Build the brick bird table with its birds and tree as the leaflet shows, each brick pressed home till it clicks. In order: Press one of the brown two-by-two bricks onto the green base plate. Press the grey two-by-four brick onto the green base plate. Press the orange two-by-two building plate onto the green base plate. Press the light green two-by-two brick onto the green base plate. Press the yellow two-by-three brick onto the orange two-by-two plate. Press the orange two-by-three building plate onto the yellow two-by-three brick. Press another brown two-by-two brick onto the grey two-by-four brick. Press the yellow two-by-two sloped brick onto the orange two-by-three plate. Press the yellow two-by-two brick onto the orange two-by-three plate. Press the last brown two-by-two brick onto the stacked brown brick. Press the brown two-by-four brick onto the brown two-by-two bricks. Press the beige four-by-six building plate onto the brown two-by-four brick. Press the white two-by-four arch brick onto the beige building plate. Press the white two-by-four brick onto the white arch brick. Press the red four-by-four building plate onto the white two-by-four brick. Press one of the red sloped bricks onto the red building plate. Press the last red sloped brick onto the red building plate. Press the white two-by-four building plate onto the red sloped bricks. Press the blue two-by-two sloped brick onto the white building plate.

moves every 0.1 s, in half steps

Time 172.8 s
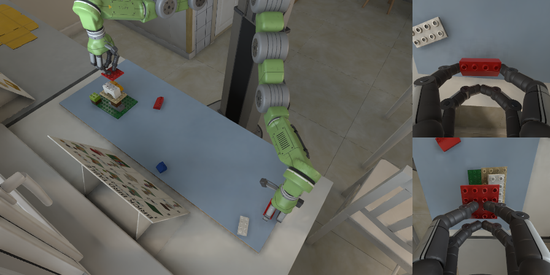C554 R409677462501600501443502418006t518489647i518511647m482507644r482494644e460634515 L570713334500600499555500584056t519534646i518462646m482494640r482504639e563655411

R482520465497498503500i500491496r500502499
R491518485t500505498i500493497m500499500r500501500
R498512499
R500504503i500492497m500498499r500502499
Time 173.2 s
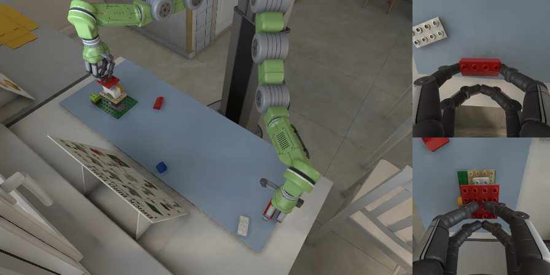C554 R406680457500600500444501417006t518489646i518511646m482507645r482493645e458634511 L571712334500600499555500584056t519534646i518462646m482494640r482504639e563655412

hold
Ri500493497m500499499r500501499
R502502501t500504498i500494498
R504510495501498496500
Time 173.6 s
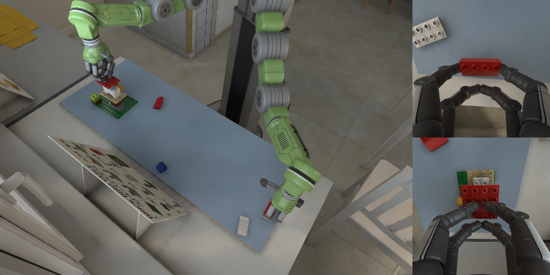C554 R406681456500600500444500417006t518489647i518511647m482507644r482493644e458635511 L571713334500600500555500584056t519534646i518462646m482494640r482504639e563655411

R508520491504498493500i500493497
R505518494t500505498i500492496m500497499r500502499
R503514500t500506498i500490496m500496499r500504499
R502510504t500507497i500489495m500495498r500505498
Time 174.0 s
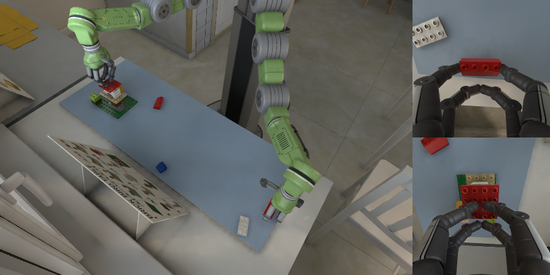C554 R407684455503600502445503417007t518488646i518511646m482507644r482493644e457635510 L571713334500600500555500584056t519534646i518462646m482494640r482504639e563655411

R502508504t500508497
R500504503t500507497i500490496r500504498
Rm500497498
hold
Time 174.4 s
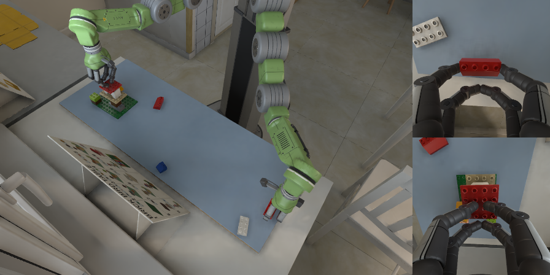C554 R407685455503600502445503417006t518488647i518511646m482507644r482494644e457635510 L571712335500600499555500584056t519534646i518462646m482494640r482504639e563655411

hold
R502510504
R502516504t500508497i500489496m500495499r500505498
R502524504t500509496i500488495m500494498
R502530504t500510496i500487494m500493497r500507497
